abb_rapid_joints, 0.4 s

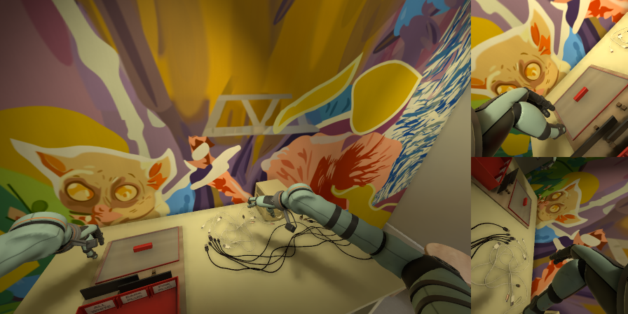R joints 25 66 -14 110 74 -61 0, 539 -337 232, 40 -21 -89, 70 70 16, 81, tips 13 -10 103, 18 89 104, 3 90 105. L joints 65 57 -55 97 74 -79 74, 586 207 215, -1 0 -100, -100 8 1, 30, tips 17 -22 106, 18 -66 108, 3 -62 106. Torso joints 262. Base. Head -23 19. Camera 138 -37 682, 83 -37 -42, -39 -92 4
T_ROB_R: MoveAbsJ [25.4,66.2,-14.0,110.1,74.2,-60.8,0.0], vmax, fine, tool0;
T_ROB_R: g_MoveTo 80.6;
T_ROB_R: Set_thumb [12.8,-10.4,103.3];
T_ROB_R: Set_index [17.8,89.1,104.2];
T_ROB_R: Set_middle [3.4,89.7,105.2];
T_ROB_L: MoveAbsJ [64.8,57.3,-55.5,97.5,73.8,-79.5,74.1], vmax, fine, tool0;
T_ROB_L: g_MoveTo 29.8;
T_ROB_L: Set_thumb [17.0,-21.8,105.5];
T_ROB_L: Set_index [18.4,-66.0,108.4];
T_ROB_L: Set_middle [3.2,-62.4,106.2];
Set_torso [261.6];
Set_base [0.0,0.0,0.0];
Set_head [-23.0,19.0];

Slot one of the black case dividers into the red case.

T_ROB_R: Set_thumb [12.6,-10.3,103.3];
T_ROB_R: Set_index [17.8,89.0,104.3];
T_ROB_R: Set_middle [3.4,89.6,105.3];
T_ROB_L: g_MoveTo 20.4;
T_ROB_L: Set_thumb [17.2,-23.8,105.3];
T_ROB_L: Set_index [17.9,-58.0,107.0];
T_ROB_L: Set_middle [3.2,-54.5,105.4];
Set_base [0.0,0.1,0.0];
